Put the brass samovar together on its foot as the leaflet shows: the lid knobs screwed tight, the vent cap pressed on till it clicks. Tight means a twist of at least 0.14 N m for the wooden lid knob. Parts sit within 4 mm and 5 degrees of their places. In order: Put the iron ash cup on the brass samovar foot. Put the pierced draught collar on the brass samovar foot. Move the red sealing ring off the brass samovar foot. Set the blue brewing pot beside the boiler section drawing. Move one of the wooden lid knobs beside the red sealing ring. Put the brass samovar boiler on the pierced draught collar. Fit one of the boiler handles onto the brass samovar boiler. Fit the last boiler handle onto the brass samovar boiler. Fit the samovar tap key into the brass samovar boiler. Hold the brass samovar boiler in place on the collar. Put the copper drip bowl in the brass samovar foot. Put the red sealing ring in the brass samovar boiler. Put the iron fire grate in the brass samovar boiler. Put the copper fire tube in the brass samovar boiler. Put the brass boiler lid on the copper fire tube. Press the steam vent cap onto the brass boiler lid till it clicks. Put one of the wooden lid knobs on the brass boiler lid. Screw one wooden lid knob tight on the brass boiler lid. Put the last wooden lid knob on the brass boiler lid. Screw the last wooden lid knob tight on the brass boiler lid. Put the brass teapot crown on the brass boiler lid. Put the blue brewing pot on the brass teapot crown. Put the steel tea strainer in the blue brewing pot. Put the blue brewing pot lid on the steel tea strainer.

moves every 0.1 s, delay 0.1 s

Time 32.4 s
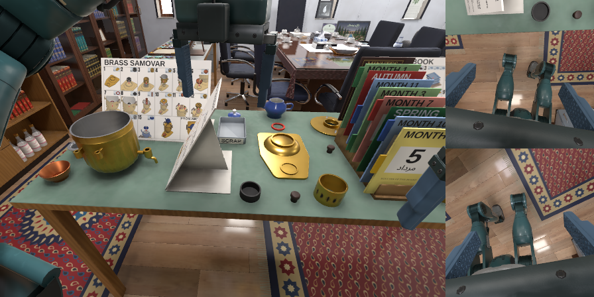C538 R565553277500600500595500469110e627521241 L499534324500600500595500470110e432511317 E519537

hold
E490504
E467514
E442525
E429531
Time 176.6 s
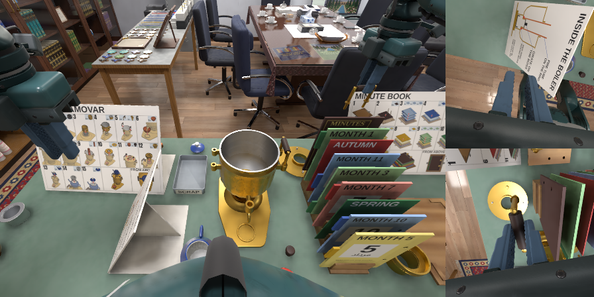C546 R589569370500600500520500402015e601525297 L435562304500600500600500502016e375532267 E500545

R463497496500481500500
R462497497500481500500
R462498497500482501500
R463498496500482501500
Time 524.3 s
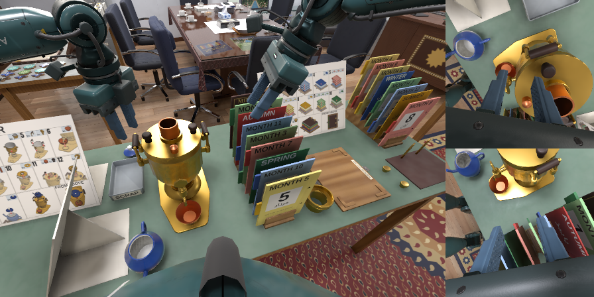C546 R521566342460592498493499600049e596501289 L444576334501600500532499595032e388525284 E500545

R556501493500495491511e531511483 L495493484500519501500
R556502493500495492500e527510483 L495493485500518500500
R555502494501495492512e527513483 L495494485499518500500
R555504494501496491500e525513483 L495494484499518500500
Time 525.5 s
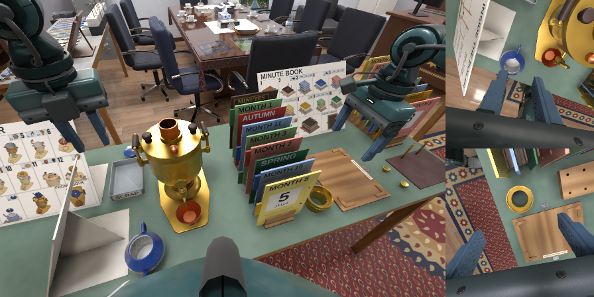C546 R575589337491600497474500597096e620520276 L438568315500600500590500544032e379525271 E500545

R501552501502498496504 L495493485500519500500
R501553501502498497500 L495494485499518500500
R501552501501499497503e496523511 L495494485499517500500
R501548501501499497500 L496495488500514501500
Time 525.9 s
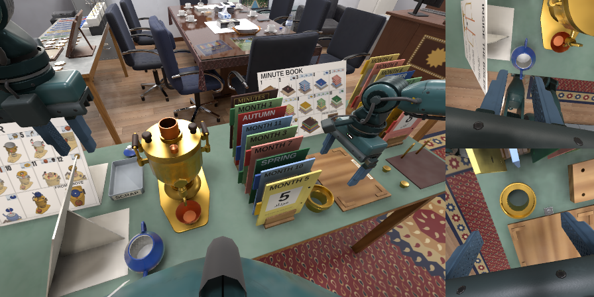C546 R576611337496600499471500596104e619528281 L436564308501600500599499517032e376526267 E500545

R501543500501498497500 L498496492500510500500
R501531500 L499498496500505500500
R500519500
R500508501e499507502
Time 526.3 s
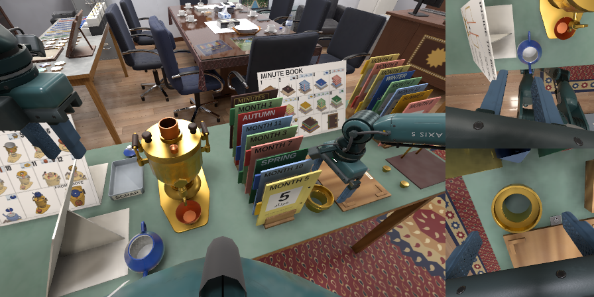C546 R576629336500600499469500595107e616536285 L435563304500600500600500501032e375526264 E500545

Re501504499
R500500500 L500500499
hold
hold
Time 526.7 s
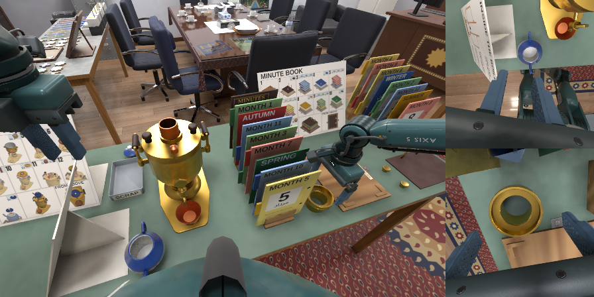C546 R576631337500600500469500595107e616538286 L435563304500600500600500502032e375526264 E500545

hold
hold
R500499500
hold
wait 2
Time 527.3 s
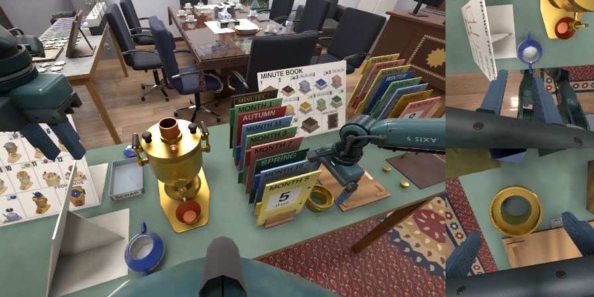C546 R576631337500600500469500595107e616538286 L435563304500600500600500502032e375526264 E500545

R499505498
R498510497500500499500
R498517496
R499522497
R499524498
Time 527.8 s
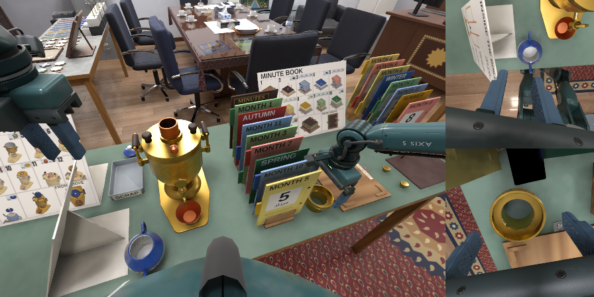C546 R576635336500600500469500595107e615540287 L435563304500600500600500502032e375526264 E500545

R500521500
R500516500
R500511500
R500505500
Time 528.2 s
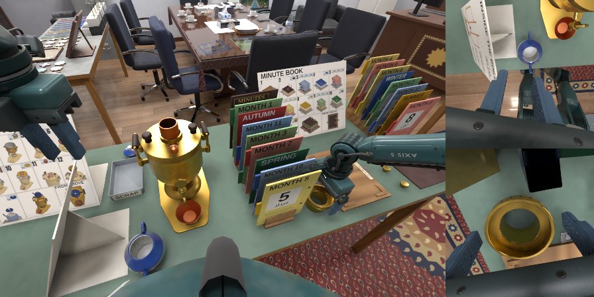C546 R576645335500600500469500595107e613545289 L435563304500600500600500502032e375526264 E500545

R500502500
hold
hold
R500500500500500500460
R500500500500500500460
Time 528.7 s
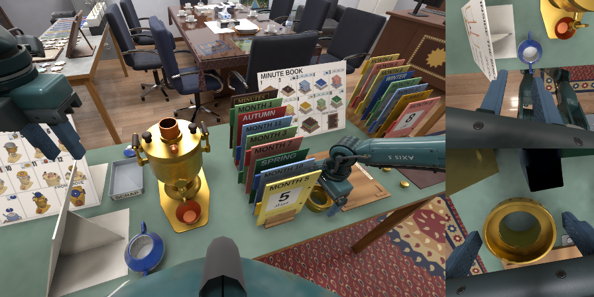C546 R576646335500600500469500595107e613545289 L435563304500600500600500502032e375526264 E500545

R500500500500500500460
R500500500500500500460
R500500500500500500460
R500500500500500500490
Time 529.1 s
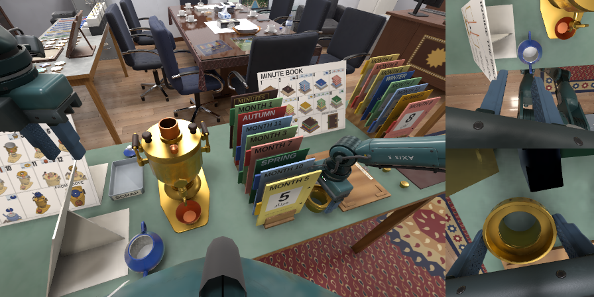C546 R575646335500600500469500595083e613545289 L435563304500600500600500502032e375526264 E500545

R500499500500500500490
R500496500500500500490
R500490500
R500483500
R500477500
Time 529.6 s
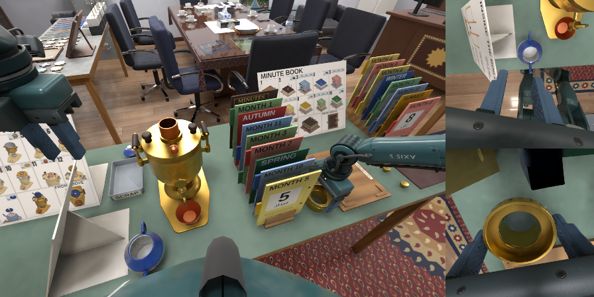C546 R576644335500600500469500595083e613544288 L435563304500600500600500502032e375526264 E500545

R500473500
R499474500
R499481500
R500487500
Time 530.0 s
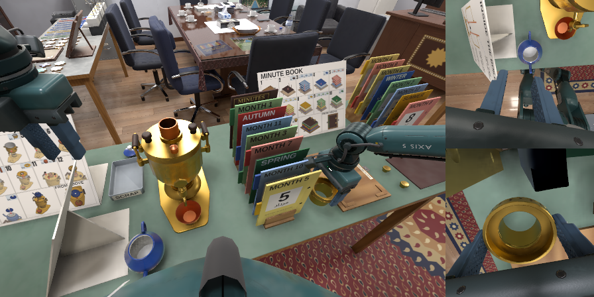C546 R575634335500600500469500595083e616540286 L435563304500600500600500502032e375526264 E500545

hold
hold
hold
hold
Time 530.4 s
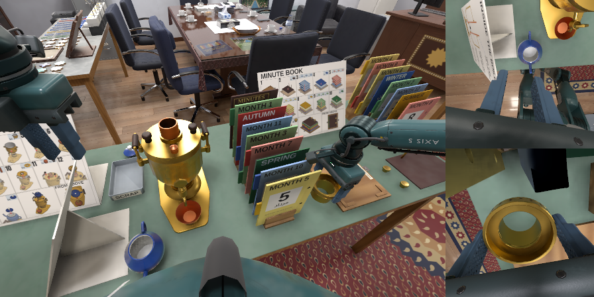C546 R576631335500600500469500595083e617539285 L435563304500600500600500502032e375526264 E500545

R500499500
R501497502
R502492505500502500500
R505484512500504500500e497491503
R508475519500507500500
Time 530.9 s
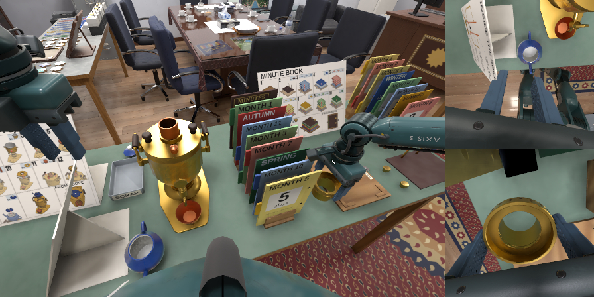C546 R576628337500600500471500596083e617538285 L435563304500600500600500502032e375526264 E500545

R510467526500509500500
R511462530500510500500
R512459531501511500500
R511458531501511500500
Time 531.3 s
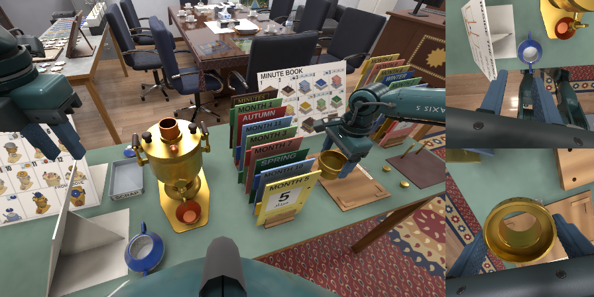C546 R581615348501600499484501599083e615533287 L435563304500600500600500502032e375526264 E500545

R506457530500511500500
R500455527500512500500
R493454524500513500500
R486453520500512500500
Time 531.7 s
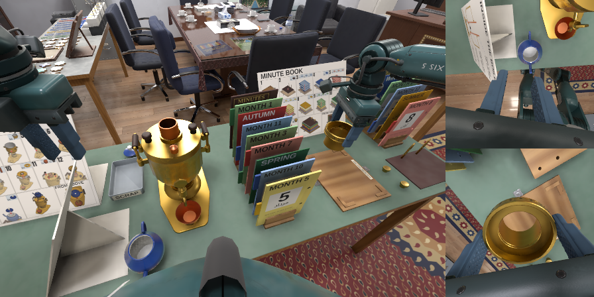C546 R582596361501600500501500600083e609528291 L435563304500600500600500502032e375526264 E500545

R479455516500512500500
R472457512500512500500
R468459508500511500500e475479510
R466460506500511500500
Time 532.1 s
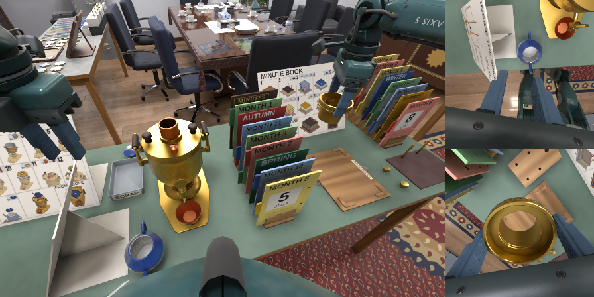C546 R573577367500600499519501598083e600521297 L435563304500600500600500502032e375526264 E500545

R467461505501510500500
R469465505500509500500
R476471504500508500500
R483481502500505500500
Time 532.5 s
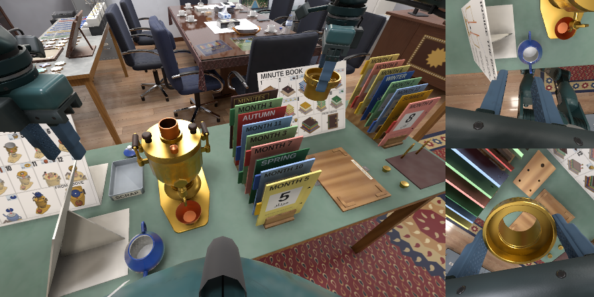C546 R559562369501600499533501594083e588513300 L435563304500600500600500502032e375526264 E500545

R491489501500503500500 L500500500
hold
hold
hold
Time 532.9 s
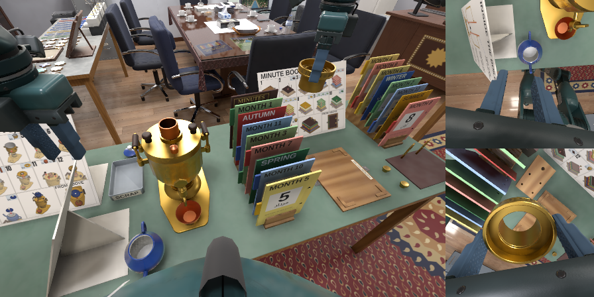C546 R556558370501600499537501593083e584511301 L435563304500600500600500502032e375526264 E500545

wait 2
B499503502
B497508507
B494514512
B492519517
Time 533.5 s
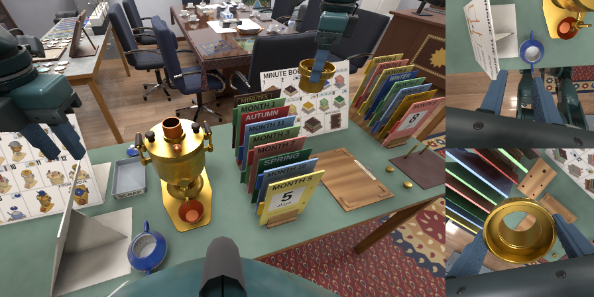C546 R556558370500600499537501593083e584511301 L435563304500600500600500502032e375526265 E500545

B490524521
B489528524
B487532527
B486534529
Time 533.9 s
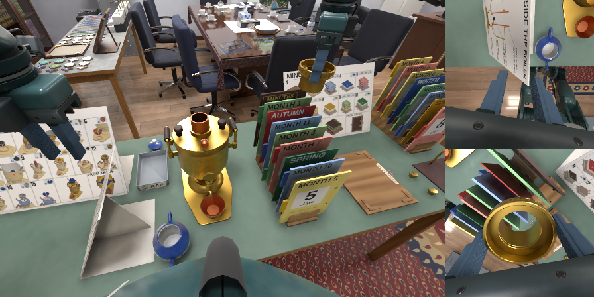C546 R556558370501600499537501593083e586511301 L435563304500600500600500502032e377526266 E500545

B485535531
B485535532
B485536532
B486535531
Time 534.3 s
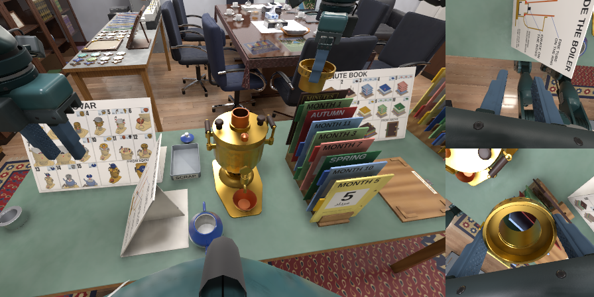C546 R556558370501600499537501593083e586511301 L435563304500600500600500502032e377526267 E500545

B487533529
B488530526
B489526523
B491522519
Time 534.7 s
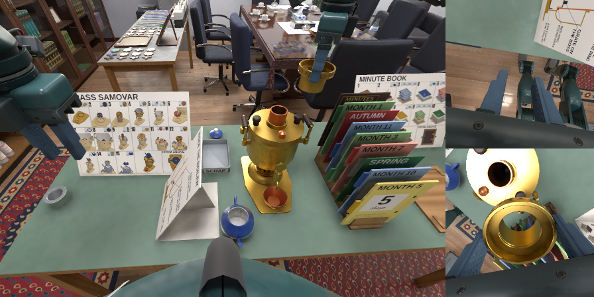C546 R556558370501600499537500593083e584511301 L435563304500600500600500502032e375526264 E500545

B493517515
B495511510
B498505505
hold
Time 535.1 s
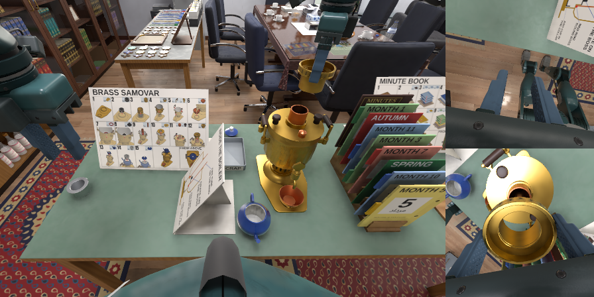C545 R556558370501600499537500593083e584511301 L435563304500600501600500502032e375526264 E500545

hold
hold
hold
R499500499
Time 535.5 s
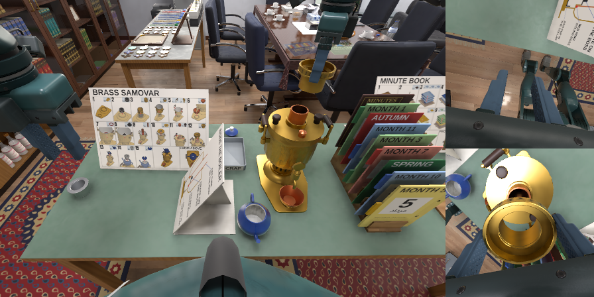C546 R556558370501600499537501593083e584511301 L435563304500600500600500502032e375526264 E500545

R499506500
R499514500
R497525500500499500500
R495532500
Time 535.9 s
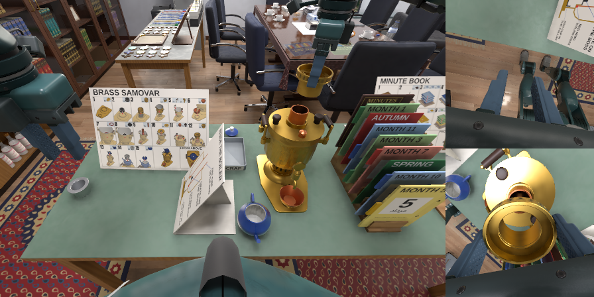C546 R555564370501600499536500593083e585513302 L435563304500600500600500502032e375526264 E500545

R496529500
R499519500
R500509499
hold
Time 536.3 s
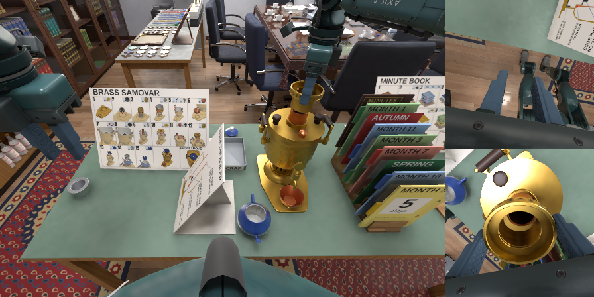C546 R554573369501600499536501593083e586517302 L435563304500600500600500502032e375526264 E500545

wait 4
R500499500
hold
hold
R500500501
R501502502500500499500
R501503503
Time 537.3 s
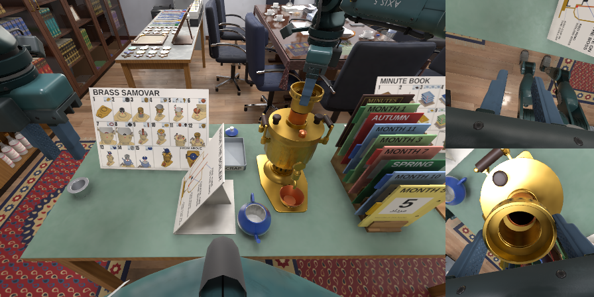C546 R554573370501600499536500593083e586517303 L435563304500600500600500502032e375526264 E500545

R501502503
R500502501
R500503500
R500505500
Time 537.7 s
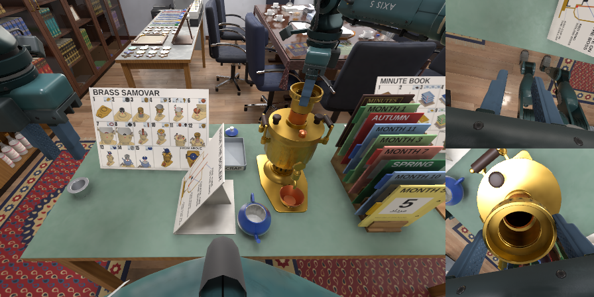C546 R554575371501600499536500593083e585518303 L435563304500600500600500502032e375526264 E500545

R500505500
R500504500
R500503500
hold
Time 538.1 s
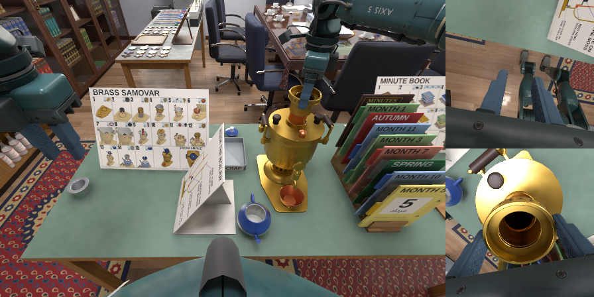C546 R554577371501600499536500593083e586519303 L435563304500600500600500502032e375526264 E500545

hold
hold
R500504500
R500508500
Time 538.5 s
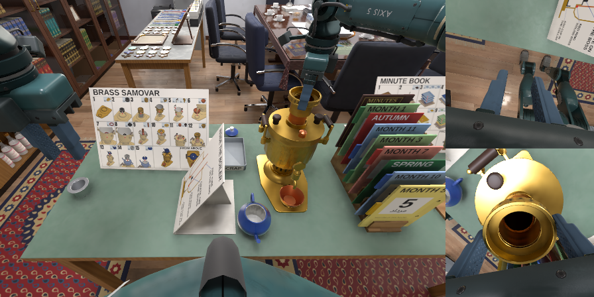C546 R554578371501600499536500593083e586519303 L435563304500600500600500502032e375526264 E500545

R500511499
R500510500
R500509500
R500507500
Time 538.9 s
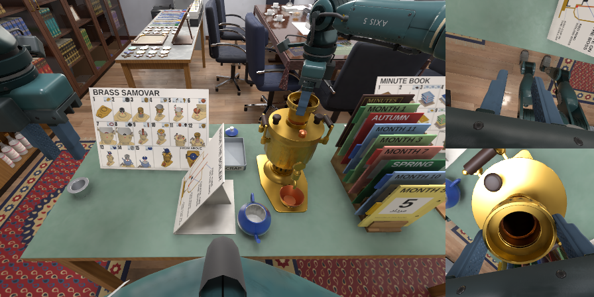C546 R554582371501600499536500593083e586521304 L435563304500600500600500502032e375526264 E500545

R500505500
R500503500
R500502500
hold
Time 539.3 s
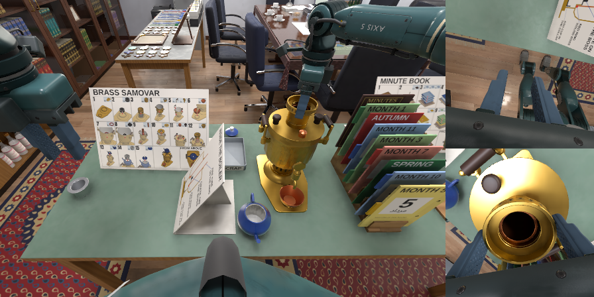C546 R554584371501600499536500593083e586522304 L435563304500600500600500502032e375526264 E500545

hold
R500501500500499499514
R500501500500499499513
R500501500500500500500
hold
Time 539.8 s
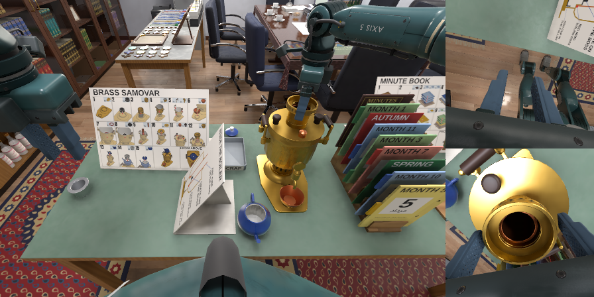C546 R554584371502600499535500594096e586522304 L435563304500600500600500502032e375526264 E500545

hold
hold
R500493499
R500485499
